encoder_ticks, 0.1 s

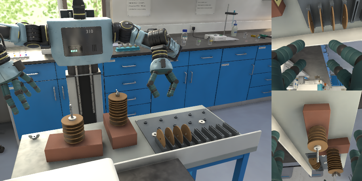R joints 119 56 -116 91 -57 73 38, 522 -231 224, 7 37 -93, -99 17 0, 112, tips 19 -66 131, 19 66 131, -19 66 131, -19 -66 131. L joints 55 53 -43 108 59 -87 -60, 568 245 198, 51 -9 -86, 19 98 1, 36, tips 19 26 131, 19 -26 131, -19 -26 131, -19 26 131. Torso joints 679. Base. Camera 1255 -88 534, -87 28 -39, 31 95 0
3398,2681,723,3083,1397,2879,2482,112,19,-66,131,19,66,131,-19,66,131,-19,-66,131,2679,2646,1562,3279,2714,1062,1366,36,19,26,131,19,-26,131,-19,-26,131,-19,26,131,679,0,0,2048

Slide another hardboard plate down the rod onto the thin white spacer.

3398,2680,723,3083,1397,2879,2483,112,19,-66,131,19,66,131,-19,66,131,-19,-66,131,2591,2708,1569,3243,2672,1167,1386,36,19,26,131,19,-26,131,-19,-26,131,-19,26,131,679,0,0,2048
